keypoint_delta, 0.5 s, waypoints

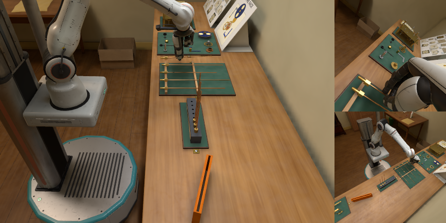R 74 680 1204, 8 100 -5, 2 5 100, 0, tips 21 55 176, 34 75 178, 9 76 177, -14 58 81, -31 59 74. Base. Camera 743, 1 67 74, 100 -1 0

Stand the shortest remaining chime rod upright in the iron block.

R483458461545479450554485448t502512496i499494498m499494497r500502498l500500499 B500500500
